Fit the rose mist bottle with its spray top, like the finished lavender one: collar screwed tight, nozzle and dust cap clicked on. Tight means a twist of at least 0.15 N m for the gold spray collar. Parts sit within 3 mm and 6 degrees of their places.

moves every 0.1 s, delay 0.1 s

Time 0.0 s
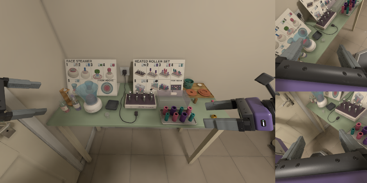C540 R553573306423552538554520582094e621610240 L415564317553557563546544423094e362574214

hold
B500500496
B500500487
B500500473
R501500500 B500500460
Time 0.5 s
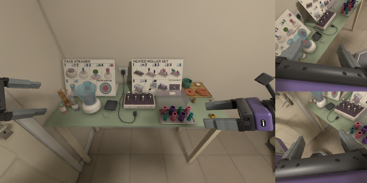C540 R553573306423552538554520582094e621610240 L415564317553557563546544423094e363574214

L502500501 B500500448
R502500500 B500500438
B500500430
R501500499 B500500424
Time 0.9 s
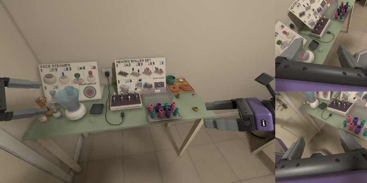C540 R553573306423552538554520582094e621610240 L415564318553557563546543423094e362574214

L501499500 B500500421
B500500420
B500500422
L500500500 B500500427
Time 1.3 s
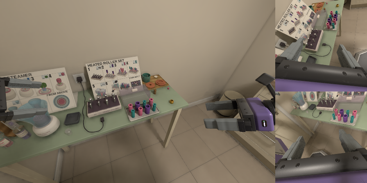C540 R553573306423552538554520582094e621610240 L416564318553557563546543422094e362574214

B500500433
B500500442
B500500453
L499500499 B500500465
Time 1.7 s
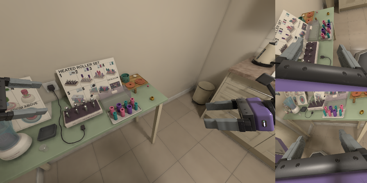C540 R553573306423552538554520582094e621610240 L416564318553557563546543423094e362573214

R499500500 B500500478
B501500491
R498500501 L498500499 B510500499
B526500501
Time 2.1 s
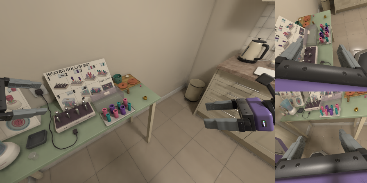C540 R553573306423552538554520582094e621610241 L415563318553557563546544423094e362574215

B541500501
B550500501
B552500500
B548500500
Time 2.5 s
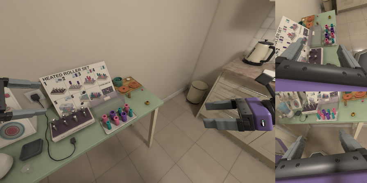C540 R553573306423552537554520582094e621610239 L415564317553557563546543422094e363574212

L501498496 B536500500
B519500500
B505500505
B499500516
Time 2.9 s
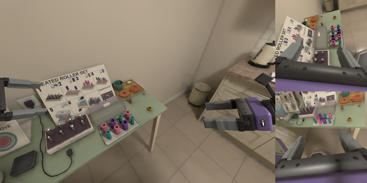C540 R553573306423552537554520582094e621610239 L415564317553557563546543422094e363574212

B499500531
L498500500 B500500545
B500500557
R498500502 L498501501 B500500566
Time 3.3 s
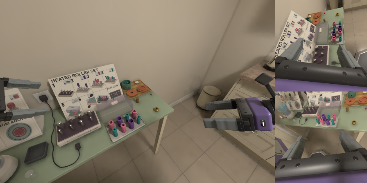C540 R553573306423552537554520582094e621610240 L415564317553557563546543422094e362574213

B500500573
L500499497 B500500577
B500500577
B500500574
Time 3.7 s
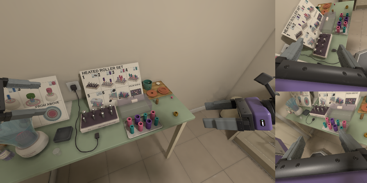C540 R553573306423552538554520582094e621610240 L415564317553557563546544423094e362574214

B500500568
B500500560
B500500549
B500500536
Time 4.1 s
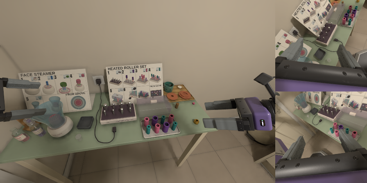C540 R553573306423552537554520582094e621610240 L415564317553557563546544423094e363574214

R501500500 L501500501 B500500521
hold
R502500499 L502500501
hold
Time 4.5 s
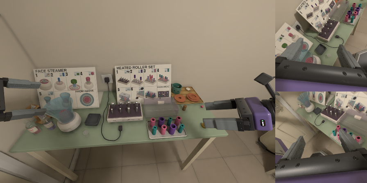C540 R553573306423552538554520582094e621610240 L415564317553557563546544423094e362574213

hold
hold
hold
L493505502502502505500
L485512504504504511500
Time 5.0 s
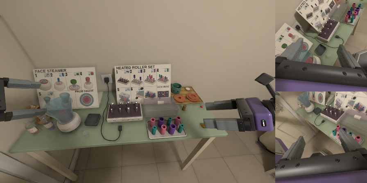C540 R553573306423552538554520582094e621610240 L415564317553557563546544423094e362574214

L469525507507509522500
L455535510509514532500
L443543512510518540500
L438547514510521543460
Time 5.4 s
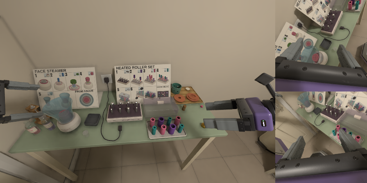C540 R553573306423552538554520582094e621610240 L404572320544564563523560423094e362576213

L436549514508523545460
L436549514505525545471
L435549513503526545500
L435548513501527544500
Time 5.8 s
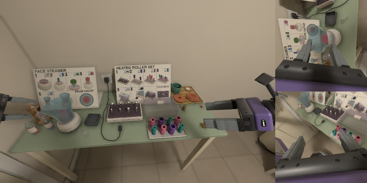C540 R553573306423552538554520582094e621610240 L383589325524576560468565431050e362577214

L435548513498528544500
L435547513496529543500e499488514
L437546513493529541500e499490517
L441543512492527538500e500491520
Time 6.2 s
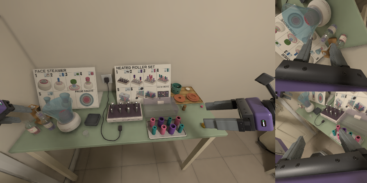C540 R553573306423552538554520582094e621610240 L361605330503584554421535449050e362573218

L453534509492522530500e500492518
L467524507494515521500e501492513
L482512503497508512500
hold
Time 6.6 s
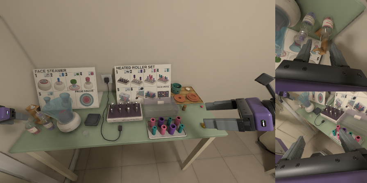C540 R553573306423552538554520582094e621610240 L346617333488587548405503470050e362571223

L498500501500501502500
hold
hold
hold
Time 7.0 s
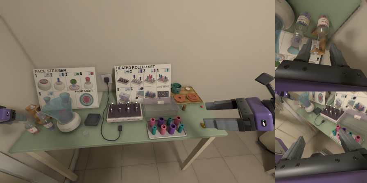C540 R553573306423552538554520582094e621610240 L345617333486587548404500472050e362570223

L499505503
L497511507
L496519511
L495524514
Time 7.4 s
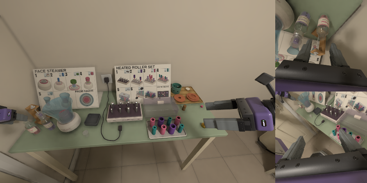C540 R553573306423552538554520582094e621610240 L344619335486587548404500472050e362569226

L496524513
L496520511
L497514508
L498508505
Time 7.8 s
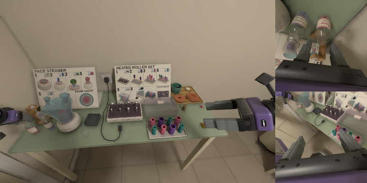C540 R553573306423552538554520582094e621610240 L343627339486587548404500472050e363568230

hold
L500501501
hold
L500501500500500500460
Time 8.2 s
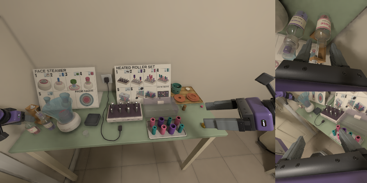C540 R553573306423552538554520582094e621610240 L342628340486587548404500472050e363568231

L500500500500500500460
L500500500500500500460
hold
hold
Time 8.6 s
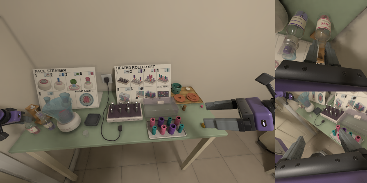C540 R553573306423552538554520582094e621610240 L342628340486587548404500472023e363568231

hold
L501491497
L502481493
L505464485
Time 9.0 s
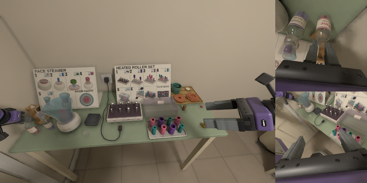C540 R553573306423552537554520582094e621610240 L343626339486587548404500472023e363568230

L508452478
L517449474
L527454474500501500500
L543470479500502500500
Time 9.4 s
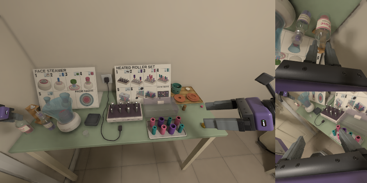C540 R553573306423552537554520582094e621610240 L347610331486586548404500472023e362570221

L558486484500503500500
L569498489500504500500
L574503490500504500500
L576505491499504499500
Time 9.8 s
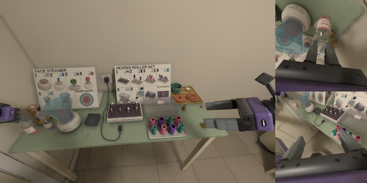C540 R553573306423552537554520582094e621610240 L368607326487586549403499475023e362573217

L576505491500504499500
L577506492500504499500
L577506494500504500500e503478522
L576506497499504500500
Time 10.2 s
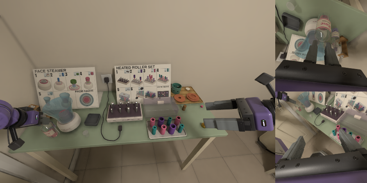C540 R553573306423552538554520582094e621610240 L394609323489586549402500479023e363568221

L576506499499504499500
L576506503500505499500
L575506505
L575506508500504500500e529459555
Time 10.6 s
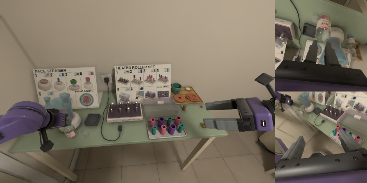C540 R553573306423552538554520582094e621610240 L419612324491587549401500483023e367555235

L575506510500504500500
L575507513500505499500
L575506517500505499500e548473558
L575506519500505499500e553480556
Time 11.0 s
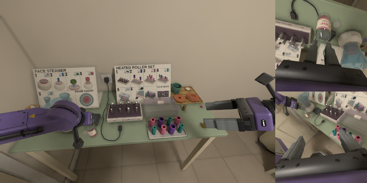C540 R553573306423552538554520582094e621610240 L444614328493587550401499488023e381542255

L575506521500504499500e557486553
L575506521500504499500e559491548
L574506521500504499500e560497544
L570509520501505499500e557503538
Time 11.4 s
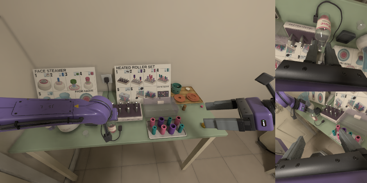C540 R553573306423552538554520582094e621610240 L468616335495587549400499492023e401539272

L561514517501504499500e551509532
L542521512500504499500
L523524506500503499500
L508519502
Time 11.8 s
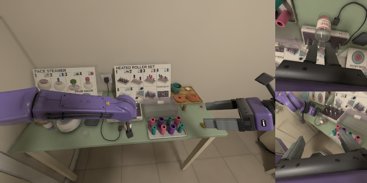C540 R553573306423552538554520582094e621610240 L484622340498587550400500496023e414542280

L502510500
hold
hold
hold
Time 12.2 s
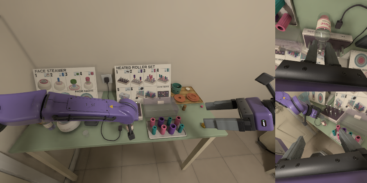C540 R553573306423552538554520582094e621610240 L485624340499587550400500497023e416543282

hold
L500501499
L499503499
L500504499
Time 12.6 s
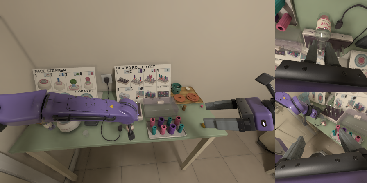C540 R553573306423552538554520582094e621610240 L485625340499587550400500497023e416543282

L500505500
L500505500
L499506500
L500506499
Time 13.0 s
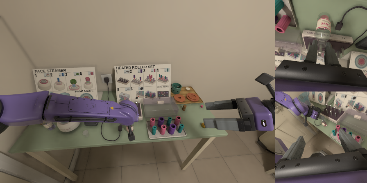C540 R553573306423552538554520582094e621610240 L485627340499587550400500497023e416544282

L500506499
L500505499
L499505500
L500499500
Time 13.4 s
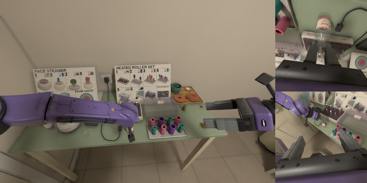C540 R553573306423552538554520582094e621610240 L485628340499587550400500497023e416544283

hold
hold
hold
hold
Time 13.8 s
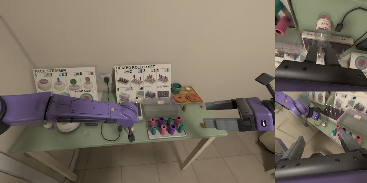C540 R553573306423552538554520582094e621610240 L485628340499587550400500497023e417544282

hold
L499500500500500500527
hold
hold
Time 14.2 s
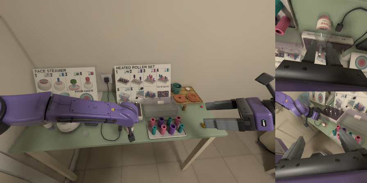C540 R553573306423552538554520582094e621610240 L485628340499587550400500497050e416544282

hold
R500500500 L500499499
R503505503496503500500 L500491495
R508512507490506500500 L500479490
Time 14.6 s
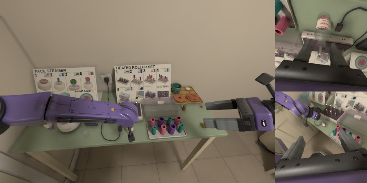C540 R553573306424552538554521581094e621610240 L485628340499587550400500497050e416543282

R517525515479513499500 L493464491e489482485
R526538522468521498500 L484455494500498501500e481481480
R533549528460529497500 L465458501500496500500e470486477
R537555532457535496500 L446469506501494501500e460492474
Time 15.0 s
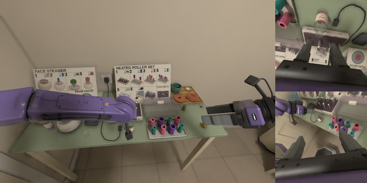C540 R561584313432565534569543558094e623605237 L480615338498586550400500495050e410537276

R539557533457539495500 L432478509501492500500e454499472
R540558534459542494462 L426482510501491501500e453503470
R540558534461544492500 L424483510500491501500e455506468
R541557534464546491500 L425484509500491501500e458509468
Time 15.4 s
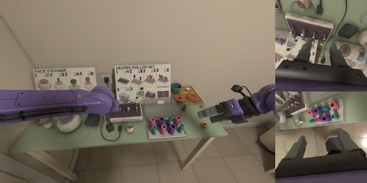C540 R574604324450583525585553496056e626594239 L457607341493586551401500486050e395538266

R542557534467548489500 L425485509501491501500e461511468
R542557533470550488500 L424486509501491501500e465513469
R542556533474552486500 L423487510501491501500e469514470
R542555533477553484500 L423489510501491501500e472516472
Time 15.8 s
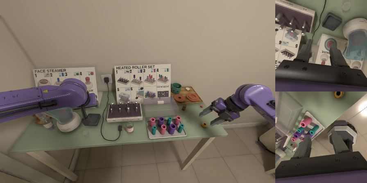C540 R588623335472595513569529433056e628585249 L432602344487585551403500476050e382542255

R540552532481551483500 L424491510501491501500e476516475
R537549530485548483500 L424493509501491501500e479517477
R529539524490538485500 L423495509500491501500e482517480
R521526517494527489500 L423496509500491501486e485516483
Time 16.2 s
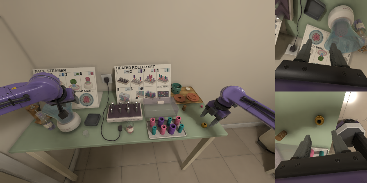C540 R601640345494600502524503403056e626580263 L406599348482585550406500467050e374548247

R511513509498515494500 L423498509501491501500e488515487
L424500508501491501500e490514489
L424501508501491501500e492513493
L424502509501491501500e494512497
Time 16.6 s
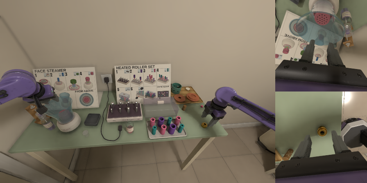C540 R604643348499600500511500401056e625579267 L380599351476584549410500457036e370553243

L424504509501491501500
L424504509502491501500
L428507509502491501500
L434510508502491501500
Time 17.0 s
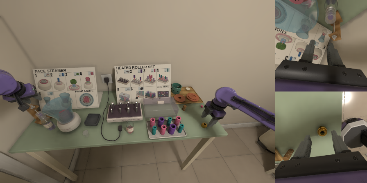C540 R604643348500600500511500401056e625579266 L354601354471584547415500448036e370556244

L453517506501492501500
L473523503501494501500e500509508
L490520501501496501500e498510503
R501500500 L498512500e498506501
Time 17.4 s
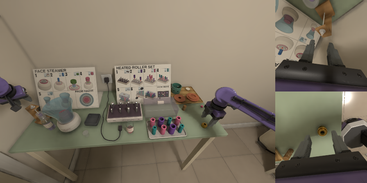C540 R604643347500600500511500401056e625579266 L342607356467583545419500441036e370559247

hold
hold
hold
hold
R499507499 L499506503
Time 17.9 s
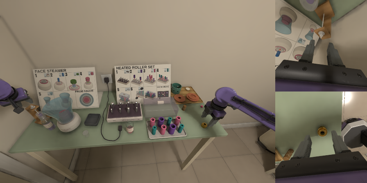C540 R604643348500600500511500401056e625579267 L342608356466583545419500441036e370559247

R499515497 L496512506
R499524497 L493520510
R500527498 L491524513
R500524499 L492524513
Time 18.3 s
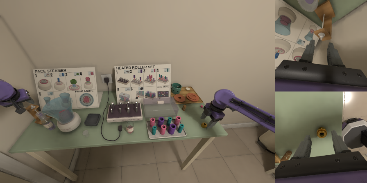C540 R604649347500600500511500401056e625580267 L340613358467583545419500441036e371561251

R500518499 L493520511
R500511499 L495514507
L496509504
hold
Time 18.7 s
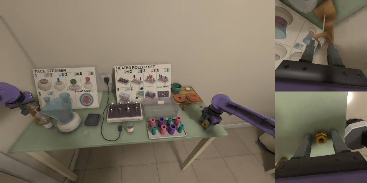C540 R604655347499600500511500401056e625580267 L338619361466583545419500441036e372563255

L499502501
hold
R500500500500500499460 L500500500500500500464
R500500500500500499460
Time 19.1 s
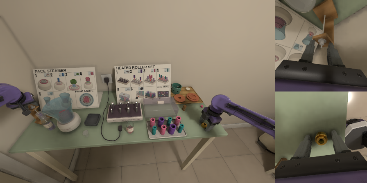C540 R604655347500600500511500401056e625580267 L338620362466583545419500441036e372563255

R499500500500500500460
R499500500500500500470
hold
hold
hold
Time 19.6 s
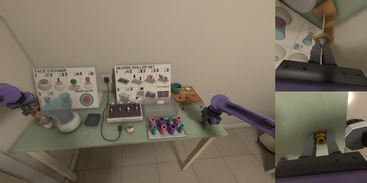C540 R604655347500600500511500401030e624580268 L338620362466583545419500441011e372563255

hold
R500490500 L500493500
R498481500500498500500 L500484500
R486469501500490500500 L500469500
R472464502500479500500 L500456500e503488499
R454462504500466500500 L500445500e504487500
